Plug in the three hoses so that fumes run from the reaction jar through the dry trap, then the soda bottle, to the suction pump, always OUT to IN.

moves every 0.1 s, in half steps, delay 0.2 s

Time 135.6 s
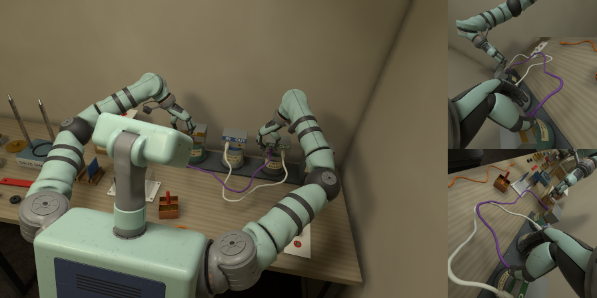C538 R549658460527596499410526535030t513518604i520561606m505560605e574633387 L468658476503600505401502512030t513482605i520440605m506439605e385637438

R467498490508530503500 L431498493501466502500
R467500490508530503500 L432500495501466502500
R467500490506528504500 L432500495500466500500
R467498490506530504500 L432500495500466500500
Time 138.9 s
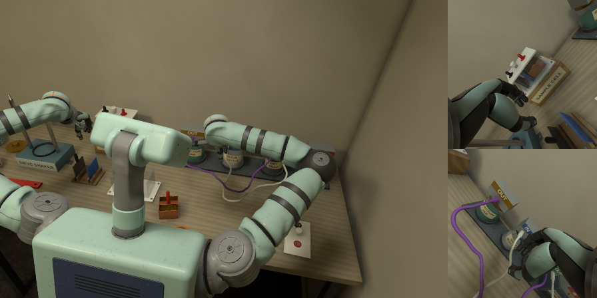C538 R509661449513599502515496599030t513518604i520561606m505560605e566618390 L384661469489599507485505401030t513482605i520440605m506439605e333624389

B497499500
B489494500
R502494495502502499500 B477488500
B466483500
R504492485 B457478500
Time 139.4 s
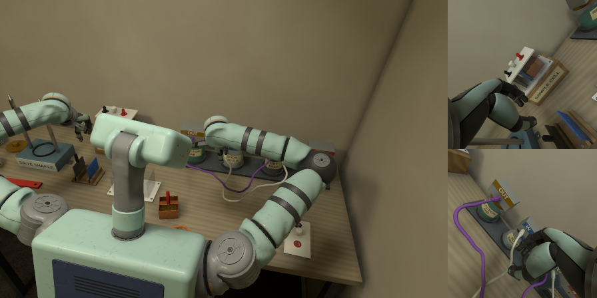C538 R511661443514599502516496599030t513518604i520561606m505560605e568618384 L386661463489599506485504401030t513482605i520440605m506439605e335624383

B451475500
B447473499
B446472499
B448473500
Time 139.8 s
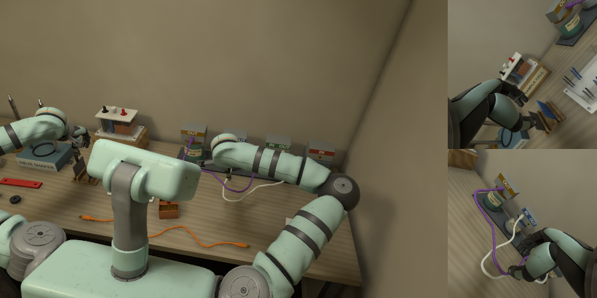C538 R518660417514599503516495599030t513518604i520561606m505560605e574618361 L393660437489599507485505401030t513482605i520440605m506439605e341624361

B454476500
B461480500
B470485500
B482491500
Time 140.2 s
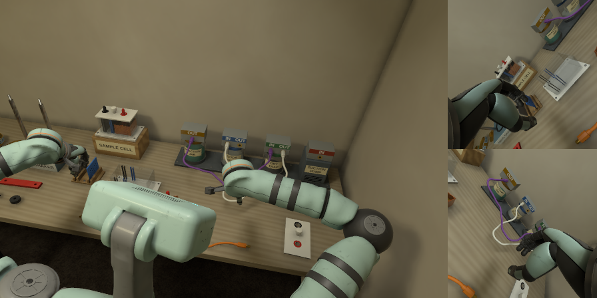C538 R524660398513599503516495599030t513518604i520561606m505560605e580618339 L399660418489599507485505401030t513482605i520440605m506439605e348624339

B493497500
hold
hold
hold
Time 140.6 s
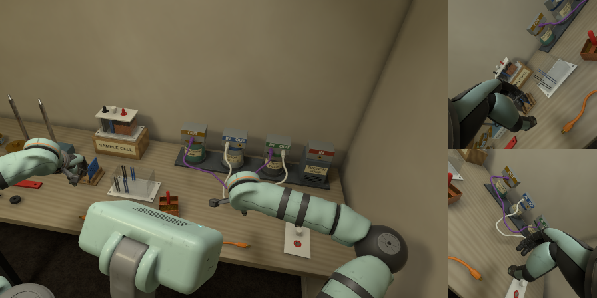C538 R524661394513599502516495599030t513518604i520561606m505560605e582619334 L400661414489599506485504401030t513482605i520440605m506439605e349624334

hold
hold
hold
hold
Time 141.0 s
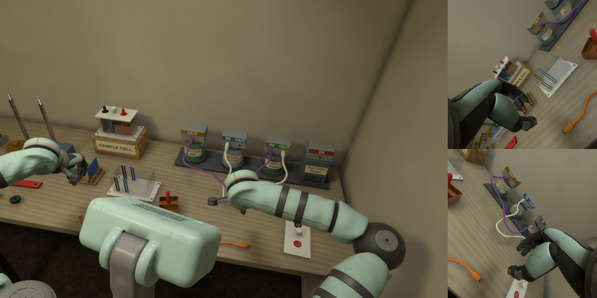C538 R525660393513599503516495599030t513518604i520561606m505560605e582618334 L400660413489599507485505401030t513482605i520440605m506439605e349624333

R505522498 L496522500
R511548495 L490548498
R513562494 L488562497
R513570494 L487570499
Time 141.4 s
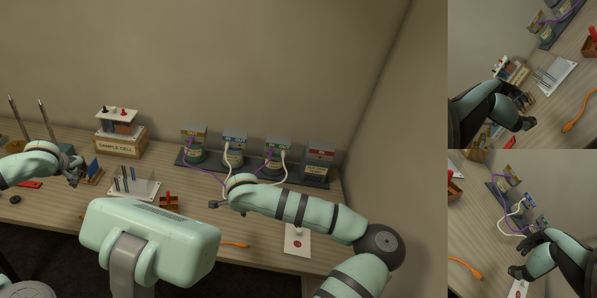C538 R526666393514599503516495599030t513518604i520561606m505560605e583621334 L398666413489599507485505401030t513482605i520439605m506439605e348624332

R513574494 L487572499
R513574494 L487572499
R515572494 L484570498
R515568494501498502500 L486568498
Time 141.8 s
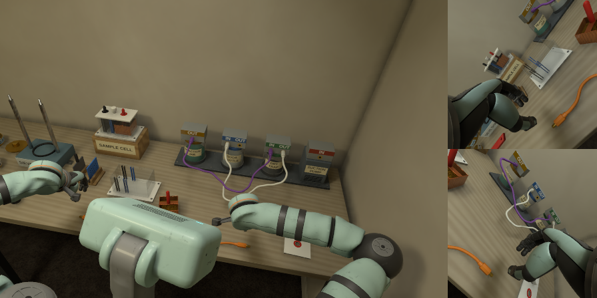C538 R528683393513599503516495599030t513518604i520561606m505560605e586630335 L395683414489599506485505401030t513482605i520439605m506439605e348626332

R511554495 L490554498
R509538496 L493538499
R505520496 L496518500
R501504497
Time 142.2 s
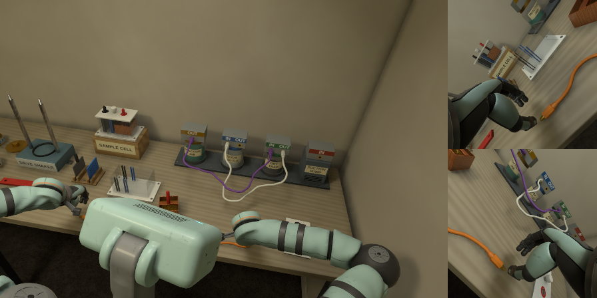C538 R531696392513599503515495599030t513518604i520561606m505560605e588638334 L393696414489599507484505401030t513482605i520439605m506439605e348628334

hold
hold
Re496484502 L501496497
Re487458506
Re481440506
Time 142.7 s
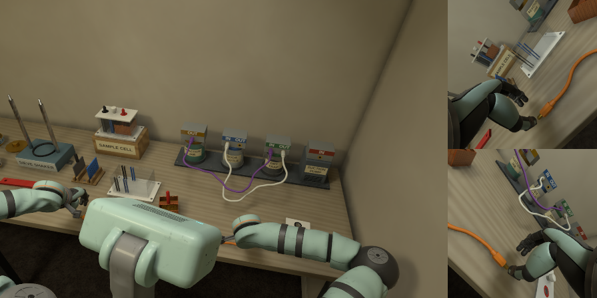C538 R531697392513599503515495599030t513518604i520561606m505560605e588637334 L392696414489599507485505401030t513482605i520439605m506439605e348628334

Re475440509
Re469438509
Re467438506
Re461436506
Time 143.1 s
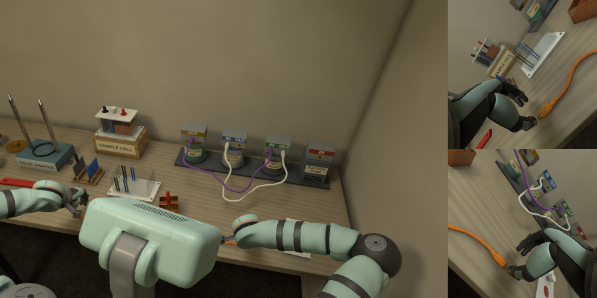C538 R531697392513599503515495599030t513518604i520561606m505560605e583624336 L392697413489599506485505401030t513482605i520439605m506439605e348629334

Re468458507
hold
hold
R502496499
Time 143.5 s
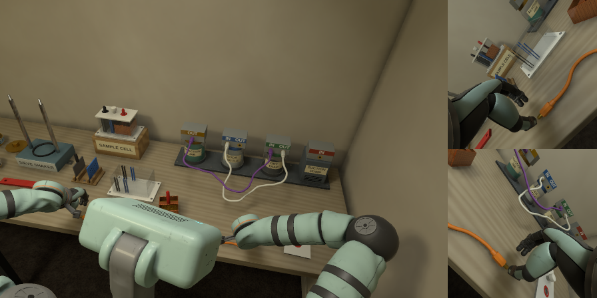C538 R531697392513599503515495599030t513518604i520561606m505560605e577614336 L392697414489599507485505401030t513482605i520439605m506439605e348628334

hold
R499498498 L503498497
R485510500 L515510495
R470526502t500502500i500498500m500498500 L532526493t500498500i500502500m500502500
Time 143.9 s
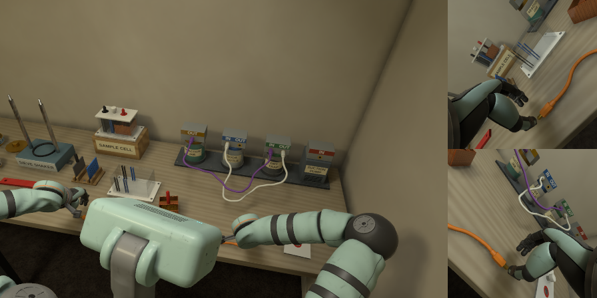C538 R531697392513599503515495599030t513518604i520561606m505560605e577614336 L393697414489599507485505401030t513482605i520439605m506439605e348628334

R469534505t500504499m500498499 L532534493t500496500
R477534503t500501500m500499500 L524534494t500499500
R490530498t500503500i500498500m500498500 L513528494
R498526496t500499501i500499500m500500501 L505524496t500501500
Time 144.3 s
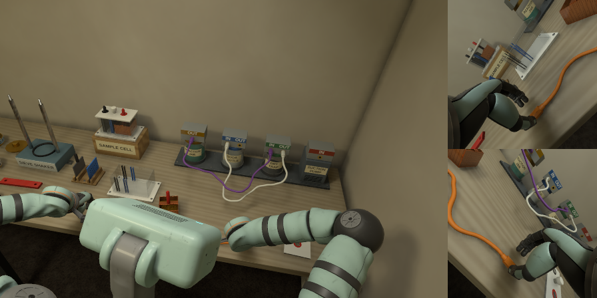C538 R525704393513599503515495599026t513520604i520559606m505559605e572618343 L398704413489599506485505401026t513479605i520441605m506441605e349633339

R501514497i500500499 L501512497
Rt500499500i500501500 L501504497
R502506499m500500499
Rt500500501i500499500m500496499 Lt501499500i500502500m500502500
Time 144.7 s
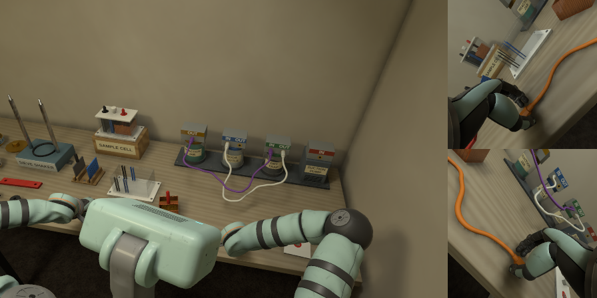C538 R524707393513599503515495599024t513522604i520558605m505559606e571620344 L399707412489599507485505401025t512479604i520441605m506441605e349635341

Rt500503501i500495500m500494500 Lt501496500i500505500m500505500
Ri500495500 Lm500505500
Rt501504500i500495500m500495500 Li500505500m500505500
Rt501505500i500495500m500494500 Lt501496500i500505500m500505500
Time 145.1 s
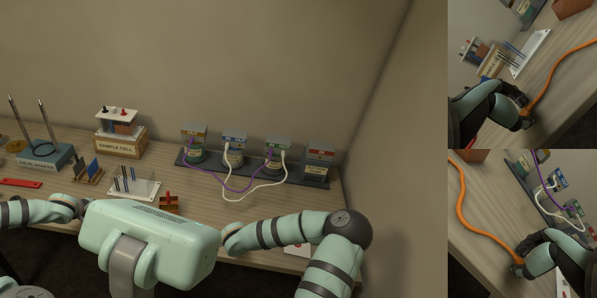C538 R524707393512599503515495599020t512523605i520556605m505554605e571620344 L399707412489599506485505401021t512478604i520445605m506445605e349635341

Rt501506500i500495500m500494500 Lt501496500i500505500m500505500
Ri500495500m500494500 Lt501495500i500505500m500505500
Rt501502499i500494500m500500499 Lt501494500i500505500m500505500
Ri500494500 Lt501496500i500506500m500501500
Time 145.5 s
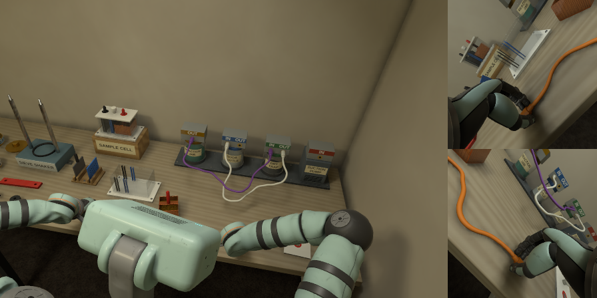C538 R524707393512599503515495599014t512524605i520550606m505549606e571620344 L399707412489599506485505401015t512478605i520450606m506450605e349635341

Ri500494500 Lt501498500i500506500
Rt501509499i499499499m500495499 Lt502492498i500502499m499504498
Rt501515497i499497498m500493498 Lt502487496i499503497m499506497
R502504499t502519495i498496497m500492497 L500502500t503482495i498504497m499508497
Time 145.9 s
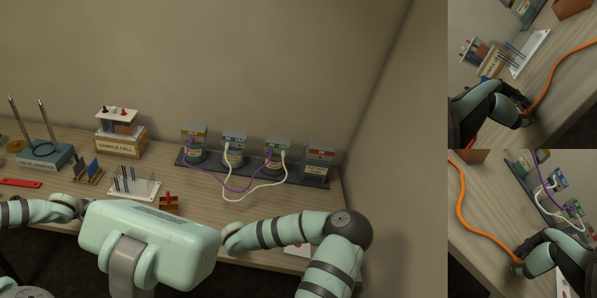C538 R524707393512599503515495599012t512522605i520545606m505549605e571620344 L399707412489599506485504401012t511478605i520455606m506452606e349635341

R504490500i499494497 L500486500m500506497
R504468500e500476489 L501466502i499505498e500496496
R501442497m499492497 L501440497t501487496i499505498m500506497e497472484
R499424494t501512497i499496499m499494498 L499424492t500489497i499505498
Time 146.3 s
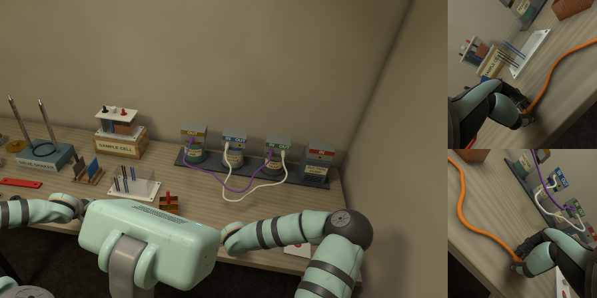C538 R524704394512599503515496599009t513525605i520546605m506548605e571618343 L399704413489599506485504401010t513475605i520454605m506452605e349634340

R501414493 L500412496
R502404499 L502404499
R501402502t501513497 L502402499m499506498
R500404500e499454463 L502404499
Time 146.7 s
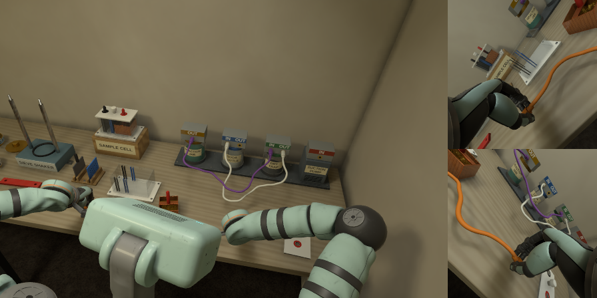C538 R524688393513599503515495599010t513525605i520546606m506549606e573608335 L399688412489599507485505401010t512476605i520454605m506452605e348627335

R501420497 L499420498
R501442497 L501442497
R502468499t501513496i498494498m499492497 L502468499
R502490499
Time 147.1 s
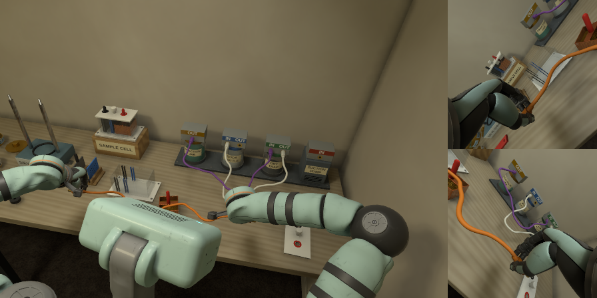C538 R524669393513599503515495599010t513525605i520547606m506549606e573599328 L399669412489599507484505401010t512476605i520454605m505452606e348624332

hold
hold
hold
hold
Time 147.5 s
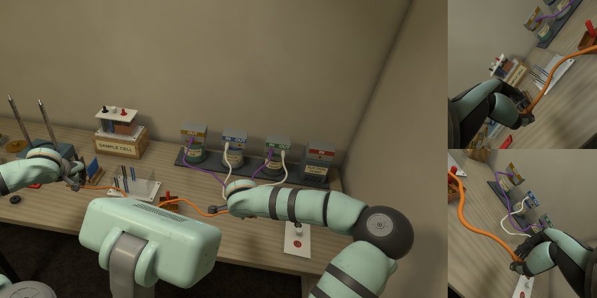C538 R524668393513599503515495599010t513525605i520547606m505548606e573599328 L399668413489599507484505401010t512476605i520454605m505452606e348624332

hold
B501500500
L501496497 B508501501
B520502502
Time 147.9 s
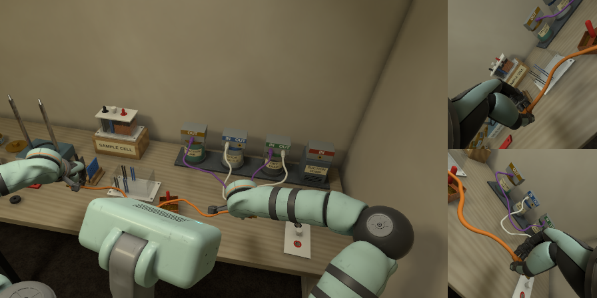C538 R524668393513599503515495599010t513525605i520547606m505548606e573599328 L399668413489599507485505401010t512476605i520454605m505452606e348624332

B532503502
B542504503
Lt499489497i499504499m500506497 B550505504
B554505504
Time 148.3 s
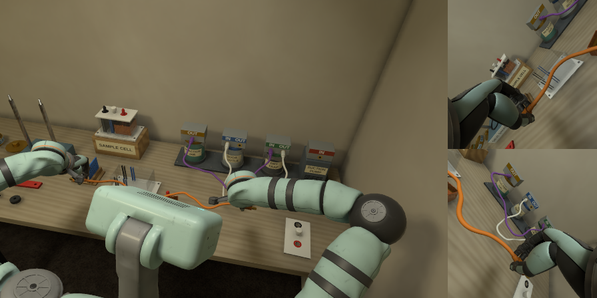C538 R525668410513599503514495599010t513525605i520547606m505548606e574600342 L399668428489599506485505401010t512476605i520454605m505452606e349624345

B556506504
B555506504
B551505504
B543504504
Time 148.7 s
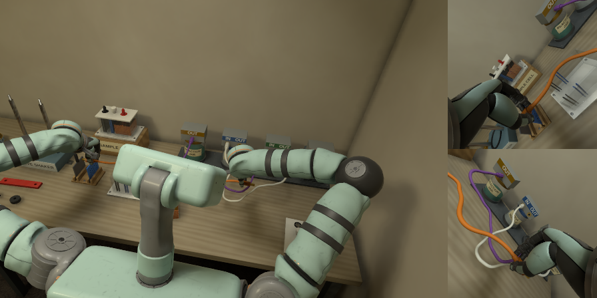C538 R525668435513599503513495599010t513525605i520547606m505548606e576599368 L399668452489599506487505401010t511475604i519454606m505452606e350624368

B534503503
B524502502
B512501501
hold
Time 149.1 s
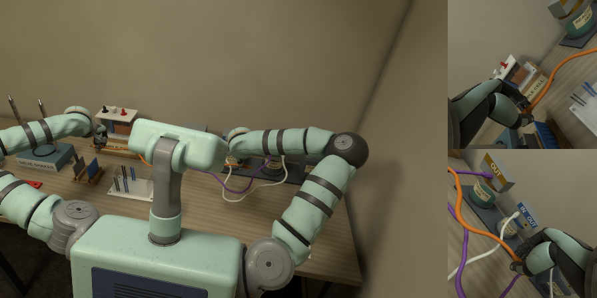C538 R525668449513599503512495599010t513525605i520547606m505548606e576599384 L400668465489599506487505401010t511475604i519454605m505452606e351624382

hold
hold
hold
hold
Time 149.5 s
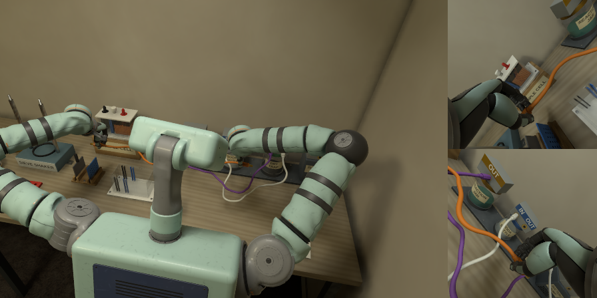C538 R525667448513599504512495599010t513525605i520547606m505548606e576599385 L399667464489599507488505401010t511475604i519454605m505452606e351624383

hold
hold
hold
hold
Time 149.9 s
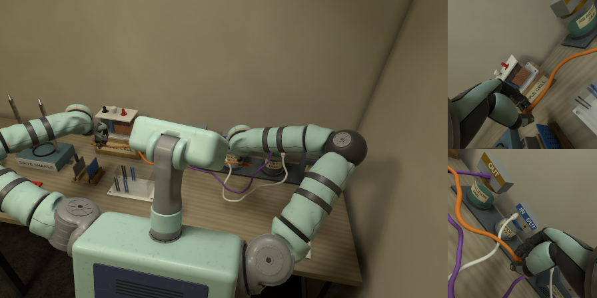C538 R525668449513599503512495599010t513525605i520547606m505548606e576599385 L399668465489599506487505401010t511475604i519454605m505452606e351624383

R516496498497490497500 L528496495502510499500
R531496496491482495500 L557494492503522497500
R543494494489476494500 L576492491502528495500
R549494493486472493500 L585492487502532495500
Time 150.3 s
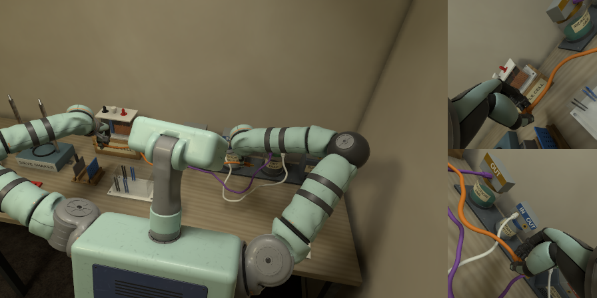C538 R528667449515599501505498600010t513525605i520547606m505548606e580601383 L405668464490599508480506402010t511475604i519454606m505452606e352625385

R551494492485470491500 L589492486502534495500
R549494493485468491500t501515495i499493497 L590492487504534494500
R549494493488468492500t501516495m500491496 L589494490504536494500t501490497
R549494493488470492500t501517495i499492497 L588494488503536492500
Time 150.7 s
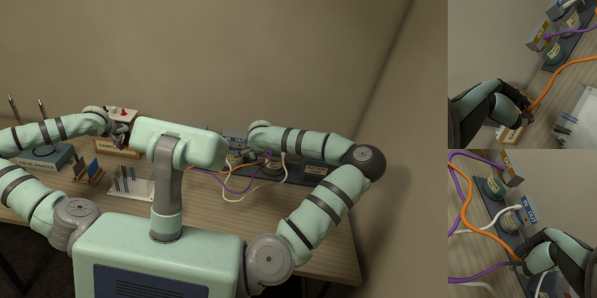C538 R541667448523597494479510597009t513525605i520546606m505548606e588605377 L427666462497599513453510412010t511475604i519454606m505452606e355627394

R549494493485470491500 L590492487503534492500t501488497i499505498m499508496
R549494493485470491500 L588492488504534494500t502487496e537514554
R547494494487470490500 L588494488502534495500t501488497
R547494494487470490500 L586494489501534493500t501487497
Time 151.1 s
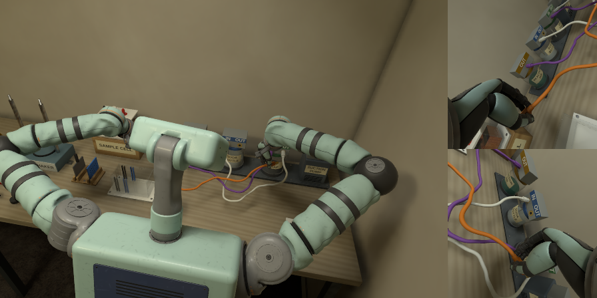C538 R551666447530595491461521590009t513525605i521546606m506548606e593609373 L445666461504599515434514426010t511476604i519454605m505452605e361631406

R549494493485470491500 L586492489503534492500t501489497i500504498m500506497
R548494491485470491500 L588492488504534494500t501488497m500507497
R546494492485470491500 L588492488504534494500
R546492492485470491500t501515495i498494497e499500503 L586494489503534492500t501487497
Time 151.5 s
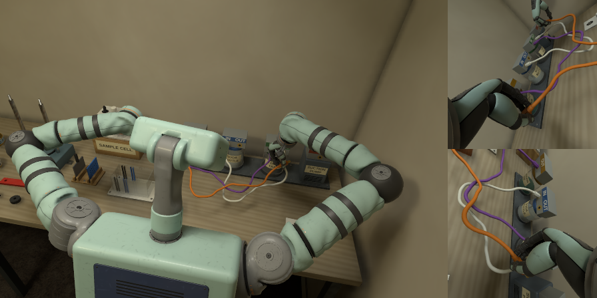C538 R562665446539592489444533576009t513525605i521546606m506548606e596612371 L465665459512598514418518446010t511476605i520454605m505452605e371635418

R546494492487470490500t501514496i498494498m499492497 L586494489503534492500t501486496i499505498m500508496
R546494492487470490500 L586494489504534494500t501485496
R546494492485470491500t501513496i499494498 L586494489504534494500
R546494492485470491500 L586494489503534492500
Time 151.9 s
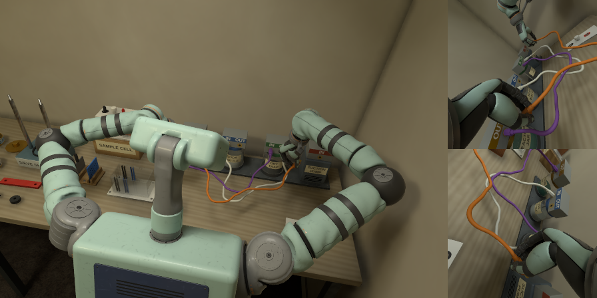C538 R573664445547587490431544557010t513525605i520546606m505548606e597613370 L485664458520597512407522470010t511476605i520455605m506452605e385640428

R545494493487470490500t501514496 L582492490503532492500
R543494494487472490500 L578492490504530494500
R542494492487472490500 L570496491502528495500
R543496494487472490500 L562498494502526495500
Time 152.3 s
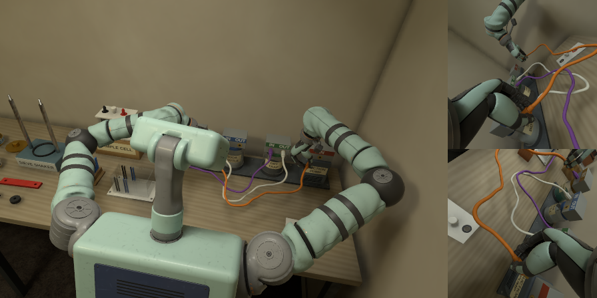C538 R585664444556583494423555532010t513525605i521546606m505548606e597614371 L506663456527596508404527497010t511475605i520455605m506452605e402645435

R545500499485472491500 L559500498504524494500
R545506505485472491500 L556506505502520495500
R538518519490478491500 L545520521501516497500
R527530530493484494500t500514496 L531530533503510497500t502485496m498509496
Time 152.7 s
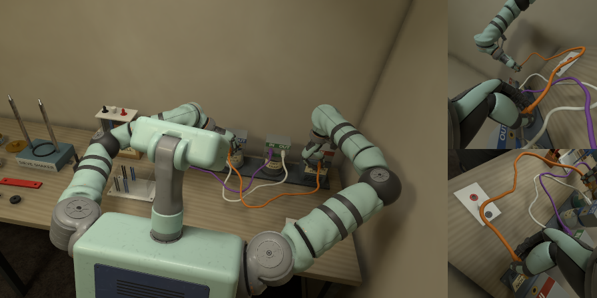C538 R596665445562578498422562509010t514525605i521546606m505548606e597616374 L520665458531595504406530514009t511475605i520455605m506452605e417649437

R515532537t500515495 L518532538501504497500
R507526538t500517495i498493497m500492496 L507528538
R503514533t500518495i498492497m500491496e476512542 L503516533t502484495i498507498m500508497
R502502527 L502504525502500499500
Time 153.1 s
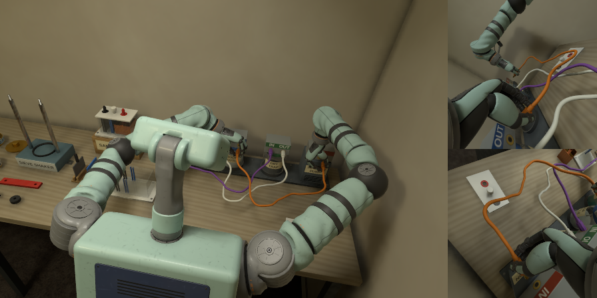C538 R599672453563577499423563504009t514525605i521546606m505548606e593620382 L524672466532595503406531518010t512475605i520454605m505453605e426654436

R500496515t500516495i498493497m499492496 L499496513t501488497i499505499m500506498
Rt500514496i498494498 Lm499507497
hold
Rm500493497 Lt501487497i498506498
